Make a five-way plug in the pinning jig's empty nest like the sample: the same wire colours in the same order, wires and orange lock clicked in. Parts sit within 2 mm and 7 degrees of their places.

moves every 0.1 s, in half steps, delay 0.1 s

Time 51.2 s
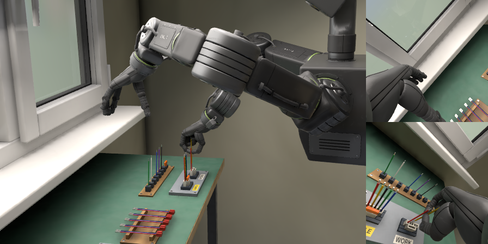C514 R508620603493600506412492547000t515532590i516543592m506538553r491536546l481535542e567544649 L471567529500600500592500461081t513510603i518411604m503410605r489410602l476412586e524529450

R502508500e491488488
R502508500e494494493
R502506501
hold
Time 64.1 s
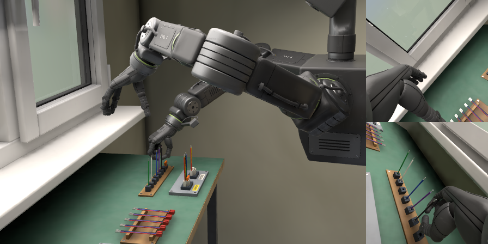C514 R483627614495600494408493463004t514527590i515551592m505537556r491535549l481534544e569555653 L471567529500600500592500461081t513510603i518411604m503410605r489410602l476412586e524529450

Rm500500505l500500502
Rr500500503l500500501
Rl501500501
Rr500500502l501500501
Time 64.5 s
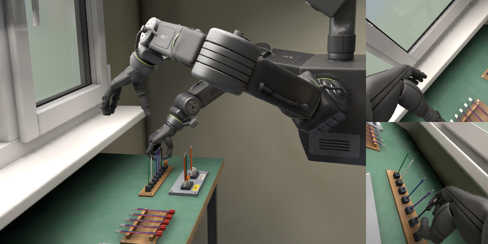C514 R483627614495600494408493463008t514525591i515554592m505537562r491535553l481533547e569555653 L471567529500600500592500461081t513510603i518411604m503410605r489410602l476412586e524529450

Rl500500501
Rl500500501
R504488499t500497500i499502500l500500501
R504466499r500499501
R503438497
R503416495i500501500l501500501e513458503
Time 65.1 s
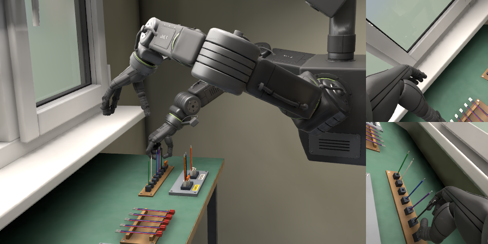C514 R483626614495600494408493463010t514523590i514556592m505537562r491534555l482533549e569554653 L471567529500600500592500461081t513510603i518411604m503410605r489410602l476412586e524529450

R505420495
R503446497
R503474497
hold
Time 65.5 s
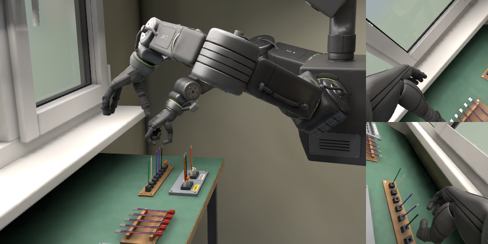C514 R483613613494600494408492463012t514522591i514557592m505537562r491534556l482533550e572547654 L471567528500600500592500461081t513510603i518411604m503410605r489410602l476412586e524529450

hold
hold
R509504494510500508500
R514508488520500514500t500503500i500498500e496480493
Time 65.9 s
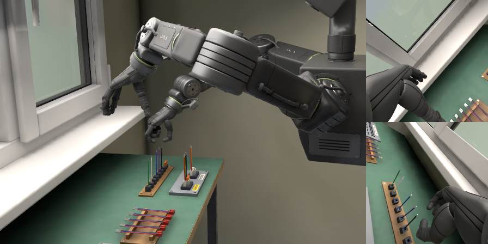C514 R483613613494600494408493463012t514522591i514557592m505537562r491534556l482533550e572547654 L471567529500600500592500461081t513510603i518411604m503410605r489410602l476412586e524529450

R515518486525500516500t500503499i500497499
R513528486522500515500t500502500i500498500
R506544492515500511500t501502499i501496499
R502556500t501506498i501493497m500500497r500500498l500500498
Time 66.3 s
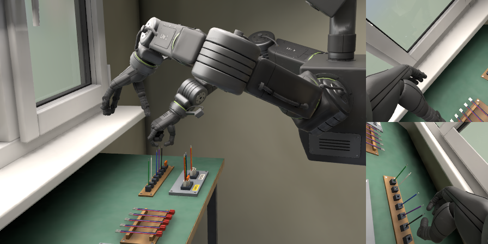C514 R485617611486599507408490462008t514525590i515554592m505537562r491534556l482533550e571546653 L471567528500600500592500461081t513510603i518411604m503410605r489410602l476412586e524529450

R499562504t500499500i500499500m499500500r500501500l500499500
R498556507t500498501i500503501m500500501r500500501
R499538504i499504502r500500501l500500501
Rt500499501
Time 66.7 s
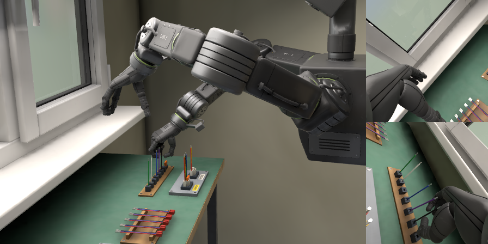C514 R484626612485598508408489461007t515525590i515553591m505537562r491534556l482533550e570551653 L471567529500600500592500461081t513510603i518411604m503410605r489410602l476412586e524529450

hold
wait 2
R502500500500500502500t500505500i501495500
hold
Ri501495500
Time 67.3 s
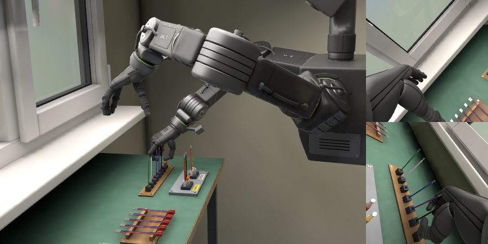C514 R484628612485598509408489461007t514525591i515553592m505537562r492534556l482533550e569553653 L471567529500600500592500461081t513510603i518411604m503410605r489410602l476412586e524529450

R504500501i500495500
Rt500502500i500495500
Rt500502500i500495500
Rt500503500i501496499
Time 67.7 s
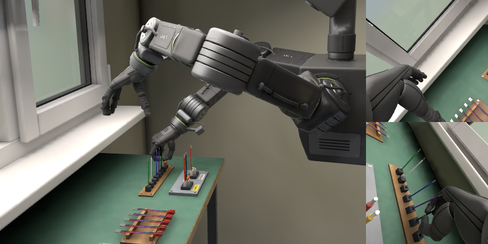C514 R484628612484598509408489461000t515530591i515547592m505537562r492534556l482533550e570554653 L471567529500600500592500461081t513510603i518411604m503410605r489410602l476412586e524529450

Rt500504500i500499500
Rt500502500
Rt501505496i501494496m500500499r500500499l500500499
Rt502510493i503488492m500500497r500500497l500500498
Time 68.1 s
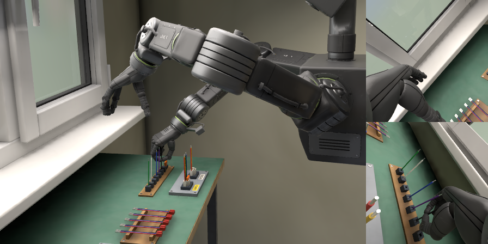C514 R484628612484598509408489461000t514532591i516545593m505537562r492534556l482533550e570554653 L471567529500600500592500461081t513510603i518411604m503410605r489410602l476412586e524529450

Rt502514490i503485488l501500498
R500492500497500497500t502513492i503487491m500500497l501501498
R499480502492500494500t501509495i502491494m500500497r500500498l501501498e497482495
R497460505487500489500r500500498e501476498
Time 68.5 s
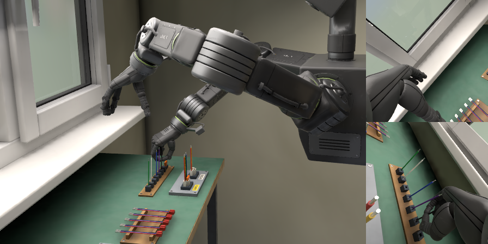C514 R484628612484598508408489461000t515532590i516543592m506537559r492534553l482533548e570554653 L471567529500600500592500461081t513510603i518411604m503410605r489410602l476412586e524529450

R496438509483500488500m500500497r500500498l500500498e506466499
R506432507483510490500r500500498l500500498e514468505
R526442498488528493500e521474511
R549464490495548495500m500500498r500500498l500500498
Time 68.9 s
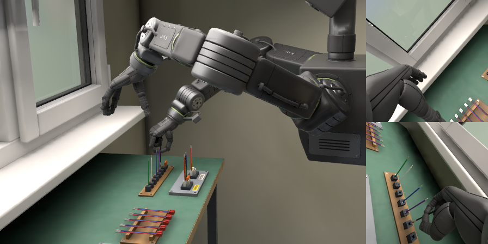C514 R484620613491600500407491463000t515532590i516543592m506537556r492534551l482534545e571548653 L471567529500600500592500461081t513510603i518411604m503410605r489410602l476412586e524529450

R562484484500562498500t501510494i502490493m500500498r500501498
R566496483500568502500t502512493i503488492m500500498
R566502483501572504500t502514491i503486490m500501498r500501499l500501499
R568504483500572502500t502516489i503485488r500501499
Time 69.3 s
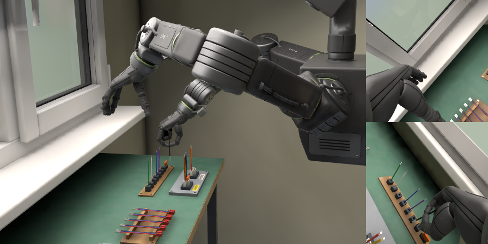C514 R492616611493600501401493492000t515532590i516543592m506537554r492534548l482534544e575547656 L471567529500600500592500461081t513510603i518411604m503410605r489410602l476412586e524529450

R568504483500572502500t503518488i504483486e483506490
R567508479500566502500t503519486i504482484r500501499e472498480
R560516475500552502500e464490470
R546520476500536500500t503520485i504481483e466490471
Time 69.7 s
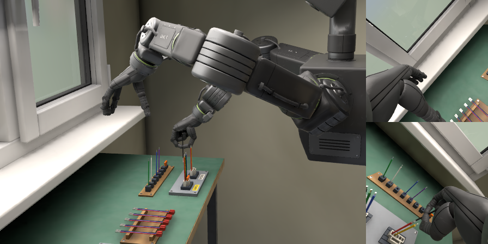C514 R504617608492600504407492536000t515533590i516543592m506538552r492535547l482535543e572548654 L471567529500600500592500461081t513510603i518411604m503410605r489410602l476412586e524529450

R529516483
Rt503519487i504482485
Rt502514491i503485489r499501499
Rt501509495i502490493m500500499l500501499
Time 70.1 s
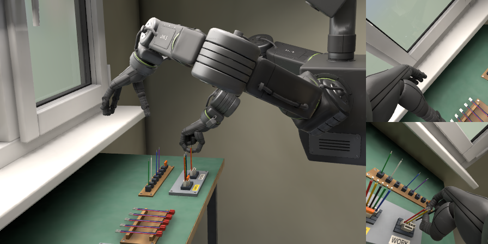C514 R509619605493600504412492546000t515533590i516543592m506538552r492536547l482535543e569547652 L471567528500600500592500461081t513510603i518411604m503410605r489410602l476412586e524529450

hold
hold
R501500498502500500500m500500501l500499500
R501504496e489488488
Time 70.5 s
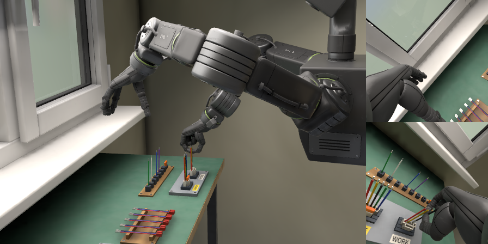C514 R509619605493600505412492546000t515532591i516543592m506538552r491536546l481536542e569547652 L471567529500600500592500461081t513510603i518411604m503410605r489410602l476412586e524529450

R501506498501502498500e488482486
R502508500e488484484
R502508500e491492490
R502506500500500500500
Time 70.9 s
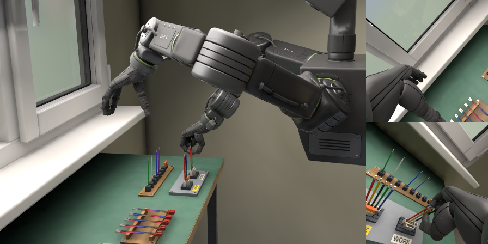C514 R509621605494600505412492547000t515532591i516543592m506538553r491536546l481535542e567545650 L471567528500600500592500461081t513510603i518411604m503410605r489410602l476412586e524529450

hold
R504502501
hold
hold
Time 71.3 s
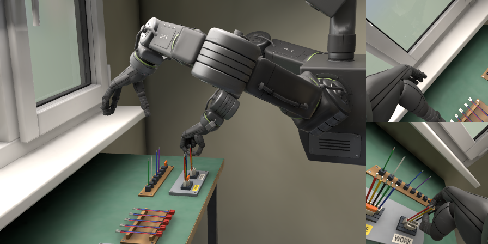C514 R509621605494600505412493547000t515532591i516543592m506538553r491536546l481535542e567545649 L471567529500600500592500461081t513510603i518411604m503410605r489410602l476412586e524529450

hold
R502508500
R502518500
R502522500
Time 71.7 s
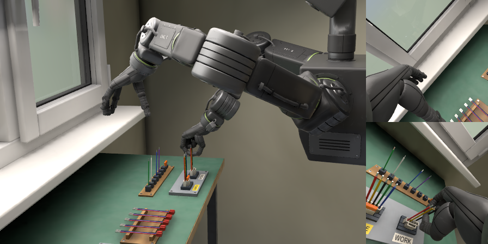C514 R509622605494600505412492547000t515532591i516543592m506538553r491536546l481535542e567545649 L471567529500600500592500461081t513510603i518411604m503410605r489410602l476412586e524529450

R502522501
R502518501
R502514501
R502512500
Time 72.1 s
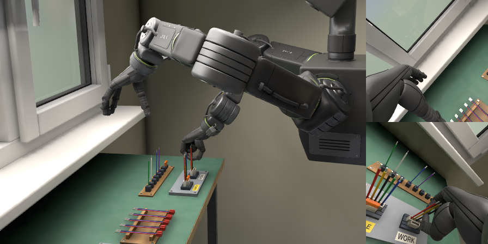C514 R509626605494600505412492547000t515532590i516543592m506538553r491536546l481535542e566548649 L471567529500600500592500461081t513510603i518411604m503410605r489410602l476412586e524529450

R502514500t502512493i503488491
R500514500t502514492i503486490
Rt503516491i504484489
Rt503518489i504483487
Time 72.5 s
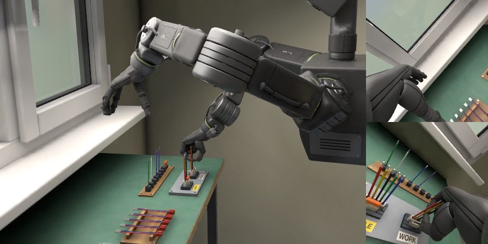C514 R509626605494600505412492547000t515532590i516543591m506538553r491536546l481535542e566549649 L471567528500600500592500461081t513510603i518411604m503410605r489410602l476412586e524529450

R502510501t503520488i504481486
Rt504520487i505481485
hold
Rt501511494i502489493
R502508501t499500500i500499500
R502506501t500499500i500501500
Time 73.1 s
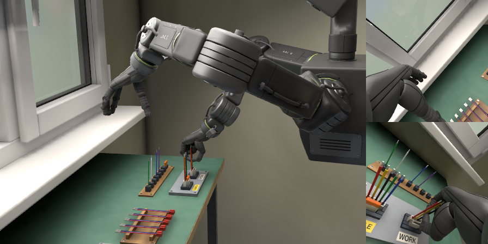C514 R509626605494600505412492547000t515532590i516543591m506538553r491536546l481535542e566549649 L471567528500600500592500461081t513510603i518411604m503410605r489410602l476412586e524529450

R502502501t500498500i499502500
R502496500t501497500i500503500
R504492499t500497500i500503500
R504488499t500493502i499509500m500499503r500499503l501498502
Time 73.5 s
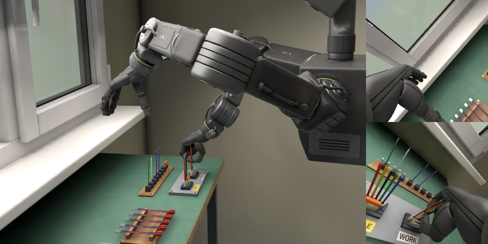C514 R509627605494600505412493547000t515530590i516546591m506538553r491536546l481535542e566549649 L471567529500600500592500461081t513510603i518411604m503410605r489410602l476412586e524529450

R502480501t500495501m500500505l501498504
R503456505t500497500m500500505r501498505e513468503
R504418509m500500505r500499503l501500505e527446508
R500398508500496500500m500499504r500498503e533436506
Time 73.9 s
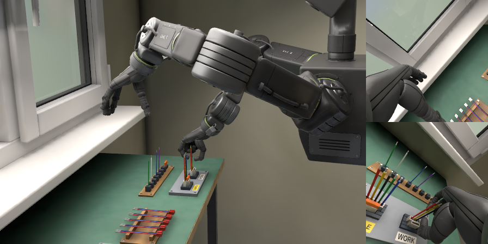C514 R509623605494600505412492547008t514525590i515554591m506538558r492535551l482533546e568544650 L471567529500600500592500461081t513510603i518411604m503410605r489410602l476412586e524529450

R491406498500488502500m500499504r500499503
R472434480500474502500
R446464458500456502500r500500502l500500501
R422486437501438504500e471500474
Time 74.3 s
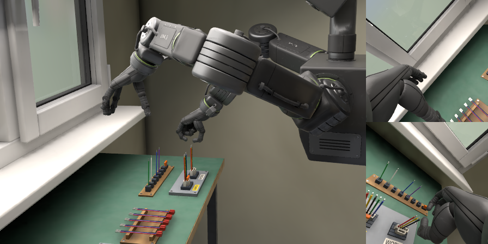C514 R506609604493600505408492539008t514525590i515554591m506536562r492533554l482533549e571538650 L471567529500600500592500461081t513510603i518411604m503410605r489410602l476412586e524529450

R406496422499426504500r500500501e459508467
R400500414500418506500r500500501e450512457
R397502410498416507500e447516452
R405506417498422509500e445518446
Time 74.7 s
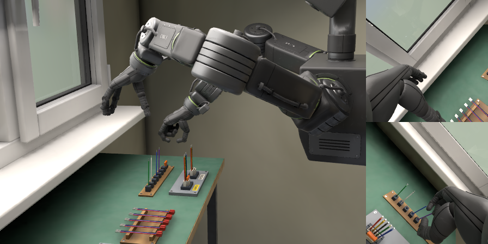C514 R491608592491600502400491500008t514525590i515554591m506536562r492533555l482533550e563538643 L471567529500600500592500461081t513510603i518411604m503410605r489410602l476412586e524529450

R421514431498436509500
R443534453498454507500
R466564471499474504500
R482588486499486502500
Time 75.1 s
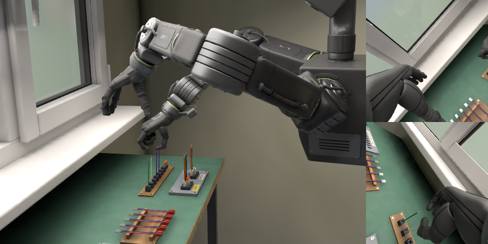C514 R479610581488599498406488468008t514525590i515554591m506536562r492533555l482533550e558541637 L471567528500600500592500461081t513510603i518411604m503410605r489410602l476412586e524529450

R493600496
R498586499e483562492
R500554500
hold
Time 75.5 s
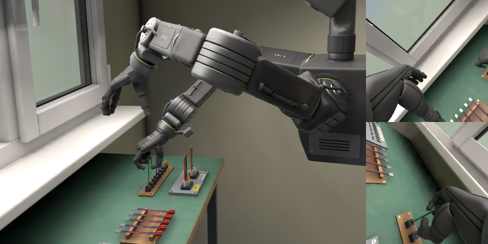C514 R476625579488599497408488462008t514525590i515554591m506536562r492533555l482533550e554552635 L471567529500600500592500461081t513510603i518411604m503410605r489410602l476412586e524529450

hold
hold
hold
hold
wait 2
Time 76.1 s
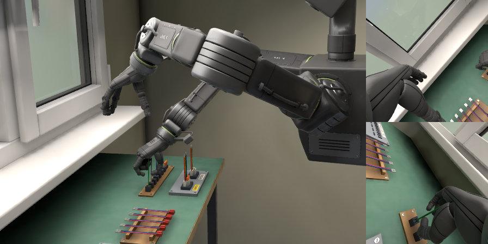C514 R476628579488599497408487462008t514525590i515554591m506536562r492533555l482533550e553553635 L471567528500600500592500461081t513510603i518411604m503410605r489410602l476412586e524529450

R502498501
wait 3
R504498501t500504500i500495500
hold
hold
R502498501i500495500
Rt500501500i500495500
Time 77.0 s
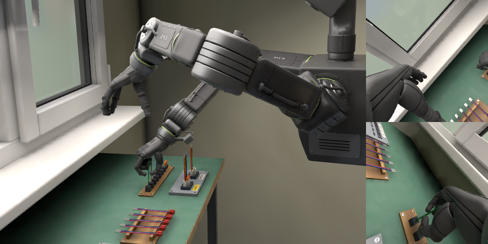C514 R476628579488599497408487462002t514528590i515550592m506536562r492533555l482533550e553553635 L471567528500600500592500461081t513510603i518411604m503410605r489410602l476412586e524529450

Rt500502500i501495500
Rt500503501i501495500
Rt500504501
Rt500504500
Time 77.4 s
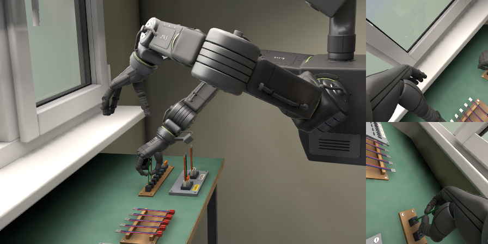C514 R476628580488599497408487462000t514531591i516544592m506536562r492533555l482533550e553553635 L471567528500600500592500461081t513510603i518411604m503410605r489410602l476412586e524529450

Rt501503497i501496497
Rt502511492i502488491m500500498r500501498l500500498
Rt503517487i504483485m500500497r500500497
R502492500t503519487i504482485l501500498
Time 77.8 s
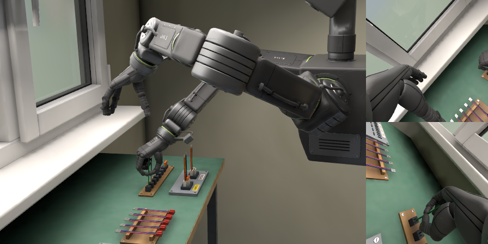C514 R476628580488599497408487462000t515532590i517543591m506536561r492534554l482533549e553553635 L471567528500600500592500461081t513510603i518411604m503410605r489410602l476412586e524529450

R502480500501502498500t503520487m500500497r500500498l501501498
R500460498500502494500m500500497r500500498
R500438498502500491500t503518488i504483486r500500498l500500498
R511428512502508493500t503513491i504486489m500500497r500500498l500500498e511434495
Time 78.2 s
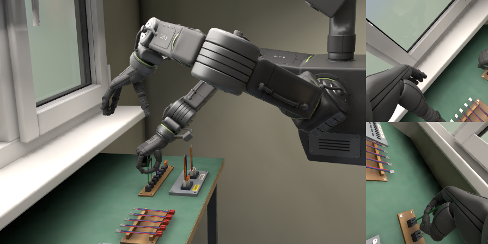C514 R476624579490599497408489463000t514533590i516543592m506537557r492534551l482534546e553549634 L471567528500600500592500461081t513510603i518411604m503410605r489410602l476412586e524529450

R535432534501526496500t502509495i502490493r500500498e530438521
R560446559500544498500m500500497r500500498l500500498e547452546
R577460578500558500500t502511493i503488491r500501498e556468560
R585470586500564500500t503513492i503487490m500501498l500501499e561476563
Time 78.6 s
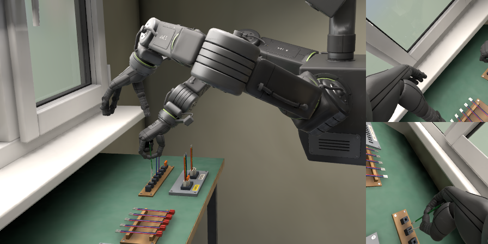C514 R481614585492600499403492477000t514532590i516543592m506537554r492534549l482534544e559540639 L471567528500600500592500461081t513510603i518411604m503410605r489410602l476412586e524529450

R588476589500568500500t503515490i503485488r500501499l500501499e562478559
R591478591500568500500t503517489i504483486r500501499e561482553
R591480591500568500500t504519487i505482484l500501499e559484547
R586492581500566500500t504520486i505481483e549492539
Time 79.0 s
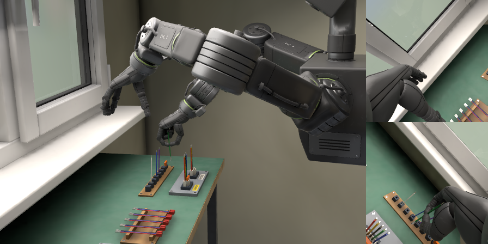C514 R495610600492600502401492514000t514532590i516543592m506538553r492535548l482535543e570537649 L471567529500600500592500461081t513510603i518411604m503410605r489410602l476412586e524529450

R580514564500560500500r499501499e532504527
R565540535502546500500e505520513
R544562503502528500500e478532495
R523560486
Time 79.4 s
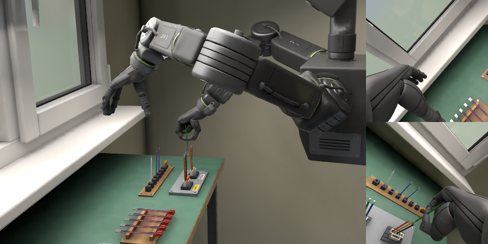C514 R506611609492600504410492542000t514532590i516543592m506538553r491536547l482535542e574537652 L471567529500600500592500461081t513510603i518411604m503410605r489410602l476412586e524529450

R511540485t503516490i504484487m500500499
R506518490t503511493i503488491m500501499r500501499
Rt502509495i502490493
hold
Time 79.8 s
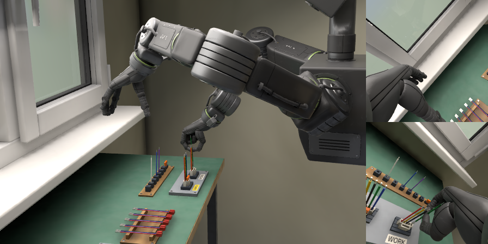C514 R509619607493600505412491547000t514532590i516543592m506538552r491536547l482535542e570541650 L471567528500600500592500461081t513510603i518411604m503410605r489410602l476412586e524529450

hold
R502502500499500502500
R501504498497500505500
R502506500
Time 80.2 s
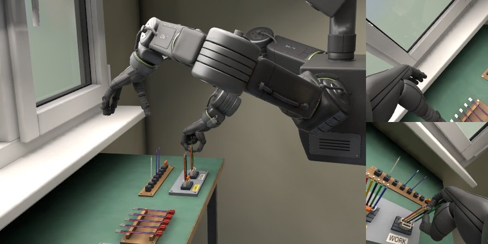C514 R509619607492600504412491547000t514532590i516543592m506539552r491537546l482536542e570542650 L471567529500600500592500461081t513510603i518411604m503410605r489410602l476412586e524529450

R502508500499500504500
R502508501
R502508500
hold
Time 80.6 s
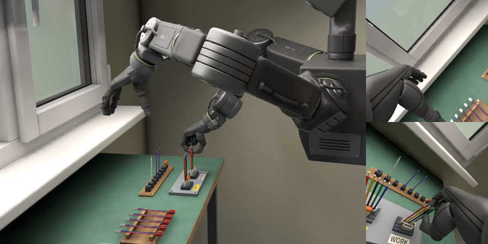C514 R509621607490599504412490547000t514532590i516543592m506539552r491537546l482536542e569543651 L471567529500600500592500461081t513510603i518411604m503410605r489410602l476412586e524529450

hold
hold
hold
R502508501
R502518501
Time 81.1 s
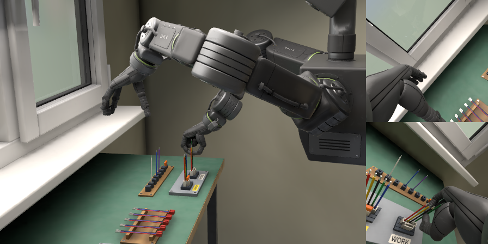C514 R509621607490599504412489547000t514532590i516543592m506539552r491537546l482536542e569544651 L471567529500600500592500461081t513510603i518411604m503410605r489410602l476412586e524529450

R502524501
R502522500
R502518500
R502514500
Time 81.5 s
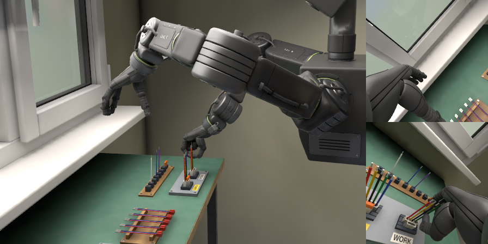C514 R509625607490599504412490547000t514532590i516543592m506539552r491537546l482536542e568547651 L471567529500600500592500461081t513510603i518411604m503410605r489410602l476412586e524529450

R502512501
R502516501t502511494i502488492m500499501r500500501
Rt503513492i503487490
Rt503515491i503485489
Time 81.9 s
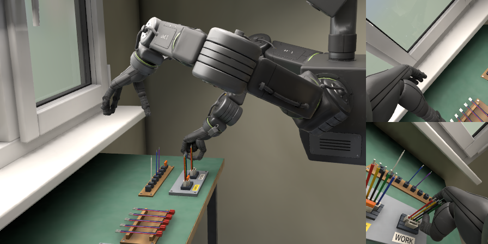C514 R509626606490599504412489547000t514532590i516543591m506538552r491537546l482536542e568547651 L472567528500600500592500461081t513510603i518411604m503410605r489410602l476412586e524529450

Rt504517490i504484488
Rt504519488i504483486
Rt504520488i504482485
hold
Rt502511495i502490494
R504508501t500499500i500499500
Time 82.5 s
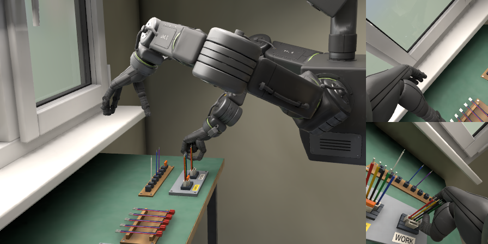C514 R509626607490599504412489547000t514532589i516543591m506538553r491537547l482536542e568547651 L471567528500600500592500461081t513510603i518411604m503410605r489410602l476412586e524529450

R504506501i500501500
R502504501t500498500i500502500
R502498500t500497500i499503500
Rt500497500i499503500
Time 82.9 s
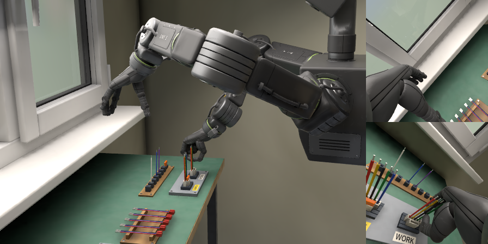C514 R509627607490599504412490547000t514530589i516545591m506538553r491537547l482536542e568548651 L471567529500600500592500461081t513510603i518411604m503410605r489410602l476412586e524529450

R504488499t500493501i499509501m500499503r500498502l500499503e499488496
R504482501t500495501m500499506r500499503
R502456510t500498501m500499506r500498505l501498505
R503422522m499500505r500500504l500499502
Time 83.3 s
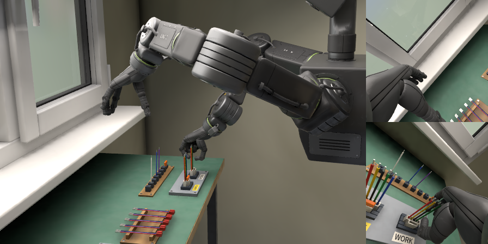C514 R509624607490599504412489547008t514524590i515553592m506536558r491535550l482534546e569545651 L471567528500600500592500461081t513510603i518411604m503410605r489410602l476412586e524529450

R498404525500494500500m499500504r500500502l501498503e550440520
R491410521500486500500r500500502l501499502e547446515
R473434507500472502500l501499502e531462507
R452462491502454501500r500500502
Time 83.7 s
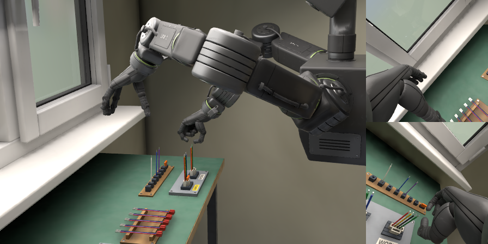C514 R507610610490599503409489541007t514525590i515554592m505536562r491534553l482532549e576537653 L471567529500600500592500461081t513510603i518411604m503410605r489410602l476412586e524529450

R433482478502438501500l500500501
R422494470503428503500r500500501
R418500467503422503500e472502480
R417502465501420504500r500499501e465506476
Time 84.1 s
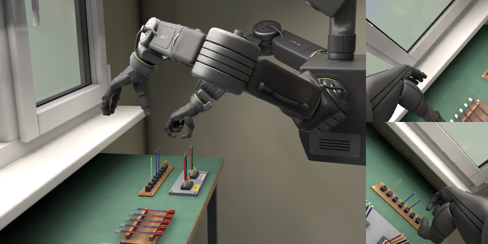C514 R497608606489599501401489511007t514525590i515554592m505536562r491535555l482532550e575536653 L471567529500600500592500461081t513510603i518411604m503410605r489410602l476412586e524529450

R422506468501426504500e459518475
R431514472501436504500e458536480
R447536478500454506500
R466566486499472504500
